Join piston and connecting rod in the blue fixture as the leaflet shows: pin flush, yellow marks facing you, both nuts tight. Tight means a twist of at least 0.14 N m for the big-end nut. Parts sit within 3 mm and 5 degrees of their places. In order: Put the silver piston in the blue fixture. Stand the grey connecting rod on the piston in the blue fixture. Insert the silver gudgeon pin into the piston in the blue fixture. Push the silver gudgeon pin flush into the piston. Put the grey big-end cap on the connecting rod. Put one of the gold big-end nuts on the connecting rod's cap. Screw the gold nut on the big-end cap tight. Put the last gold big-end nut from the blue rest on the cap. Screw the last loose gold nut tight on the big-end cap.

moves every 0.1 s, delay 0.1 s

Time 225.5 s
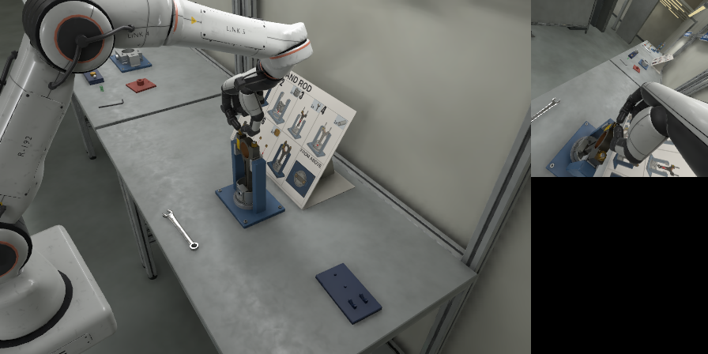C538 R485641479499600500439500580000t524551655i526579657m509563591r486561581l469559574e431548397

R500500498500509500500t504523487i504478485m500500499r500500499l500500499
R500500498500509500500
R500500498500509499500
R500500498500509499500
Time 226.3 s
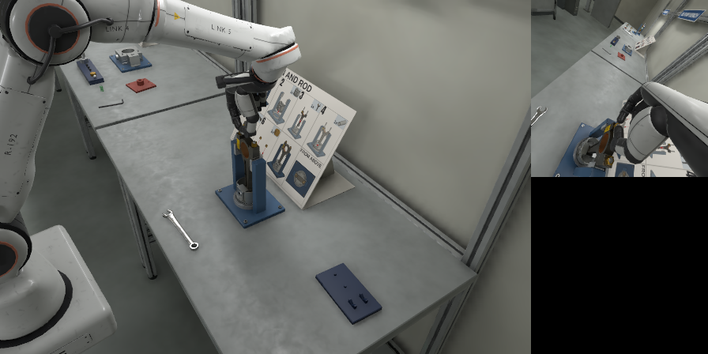C538 R485641479499600499462500593000t524551655i526579657m509563590r486560580l469559573e425544392

R500500498500509499500
R500500498500509499500
R501500498501506500500
hold
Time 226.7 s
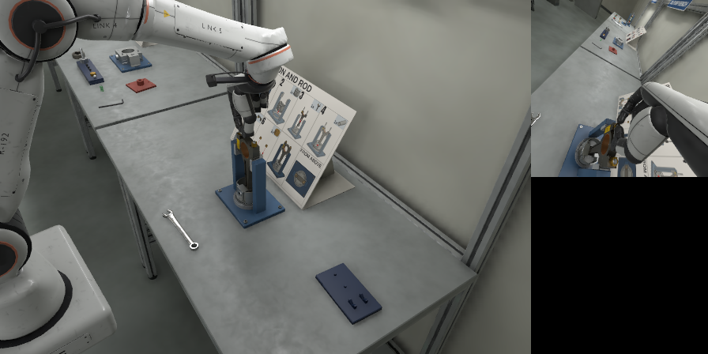C538 R485641478499600500471500596000t523551655i526579657m509564589r486561580l469559573e423542390

hold
R500499499500500500500
hold
hold
hold
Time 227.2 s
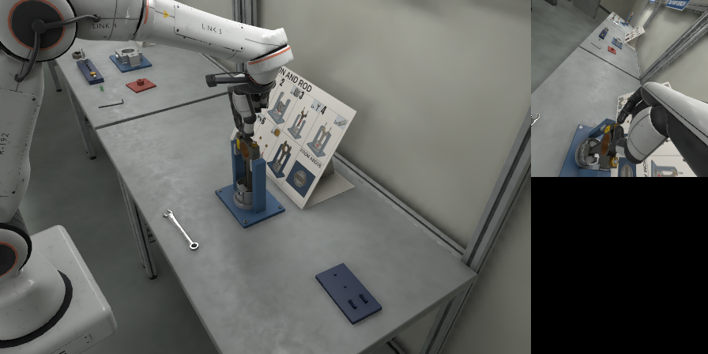C538 R485641478499600500471500596000t523551655i526579657m509564589r486561580l469559573e423542390

R500499499500500500500
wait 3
Ri505478486
Rt502512494i502489494
Rt500499500i500499500
R500499498500502499500i500501500
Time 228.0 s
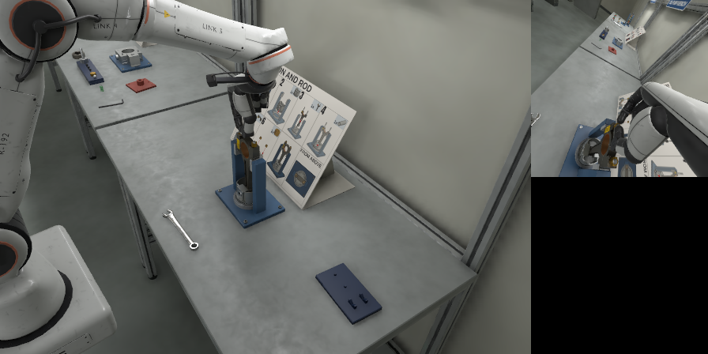C538 R485641479499600499471500596000t523551655i526579657m509564589r486561580l469559573e423542391

Rt500498500i500502500
Rt500497500i500503500
Rt500496500i499504500
Rt501493500i499509500m500498507r500500504l500500503
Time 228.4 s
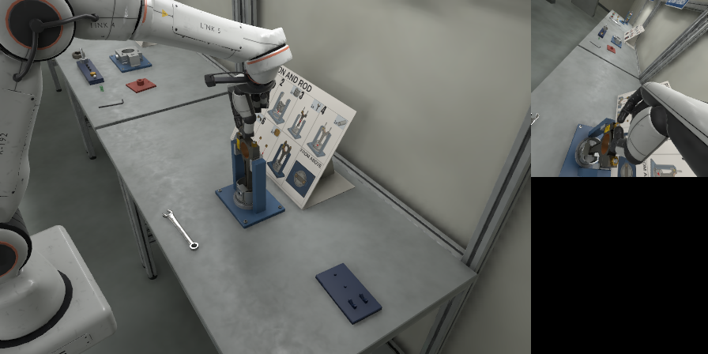C538 R486641478499600499472501596003t523548655i526581657m509564589r486561580l469559573e422542390

Rt501496500m500499508r500500506l500499505
Rt501499500i500504499m500500508r500498505l502496506
Rm500500508r500495506l501497507
Rm499499507r500496506l500500504
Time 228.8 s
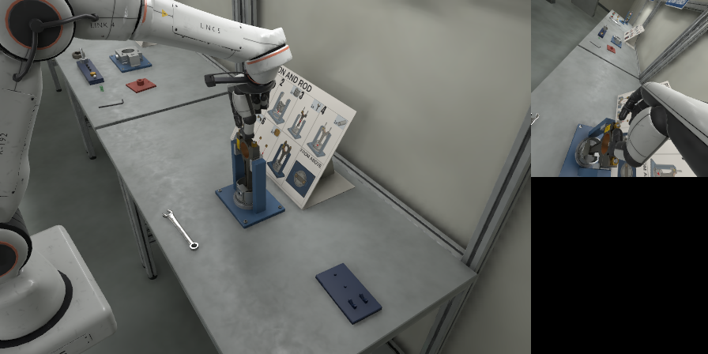C538 R486641478499600499472501596010t524544655i525589657m509563598r486559586l469556579e422542390

Rm499500503r500499506l500501504
R500497499m500500503r500500503
R500494499r500501502
R499492499l501499501
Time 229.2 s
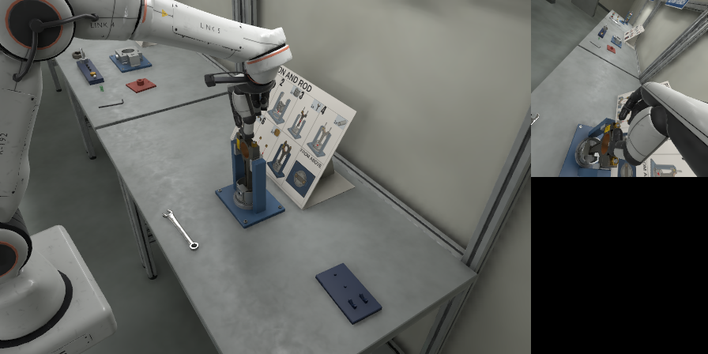C538 R486640478499600499472501596009t524545655i525589657m509562605r486557593l469556584e422541390

R499492499r500500501
R500494499
R500497499
hold
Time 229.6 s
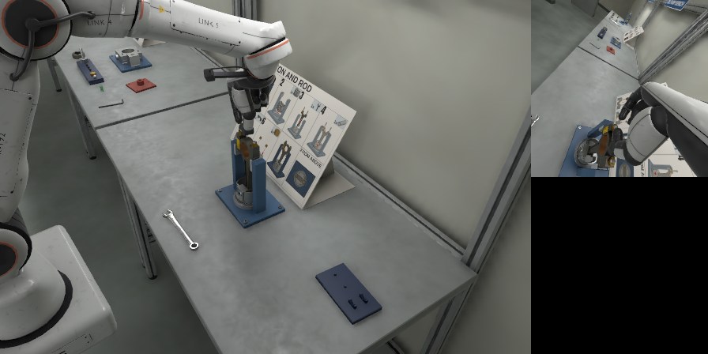C538 R486638478499600499472501596009t524545655i525589657m509562605r486557594l470555584e422541390

R499499499
Rt500499500
R495492497t500494500i499506500
R489481492t499488500i498511500
R480473486
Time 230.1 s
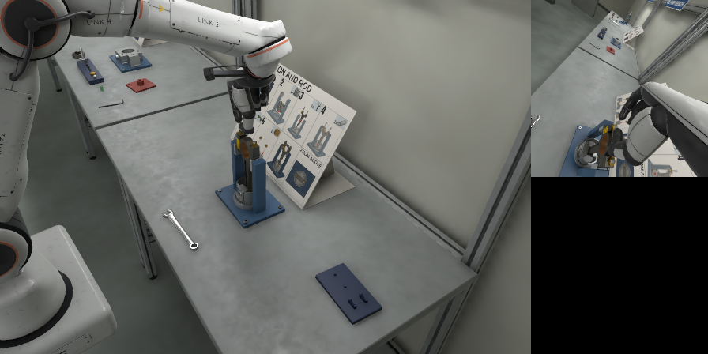C538 R484634477499600499472500596019t524539655i524595657m509562605r486557594l470555584e419539388

R471471480
R466476478
R464482477
R468488479
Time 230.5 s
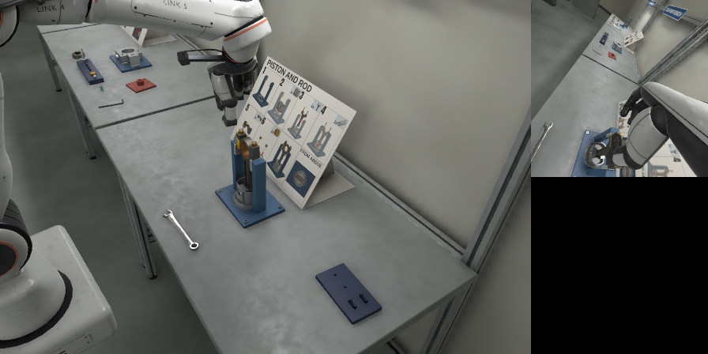C538 R470624468500600500472500596027t523533655i523600657m509562605r486557594l470555584e404533377

R475491483
R485494490
R494497495
hold
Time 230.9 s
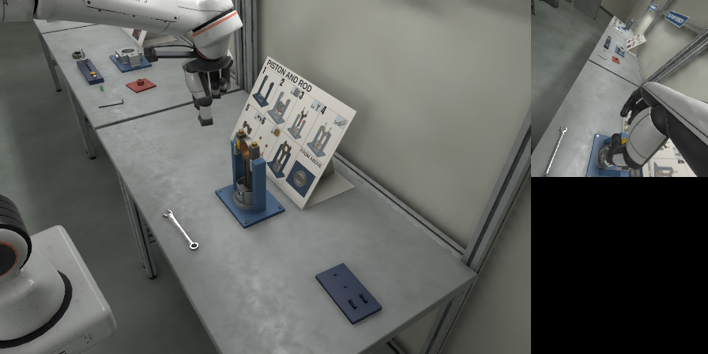C538 R462621464500600500472500596027t523533655i523600657m509562605r486557594l470555584e397532372

hold
hold
hold
hold
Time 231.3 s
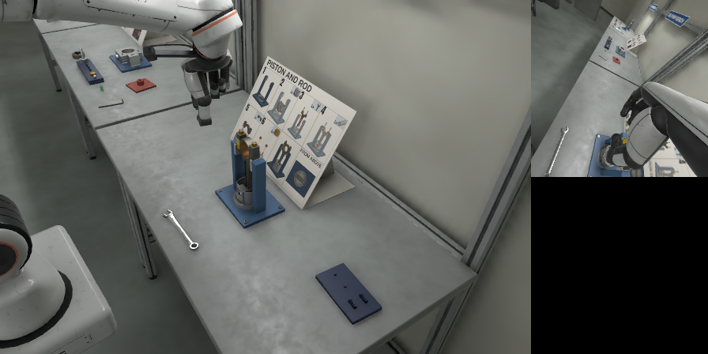C538 R463621463500600499472500596027t523533655i523600657m509562605r486557594l470555584e398532372

hold
hold
hold
hold
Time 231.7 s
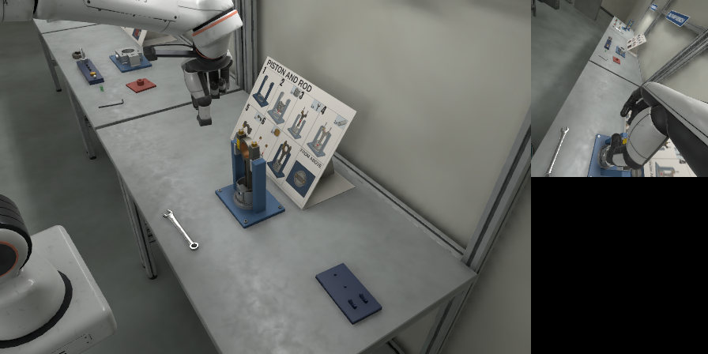C538 R463621463499600499472501596027t523533655i523600657m509562605r486557594l470555584e398532372

hold
hold
hold
hold
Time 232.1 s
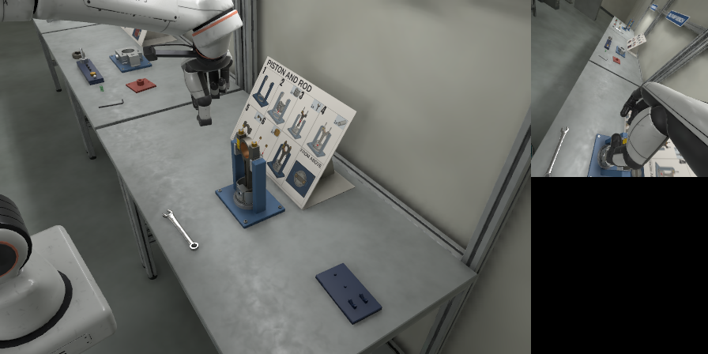C538 R463621463499600499472501596027t523533655i523600657m509562605r486557594l470555584e398532372

done
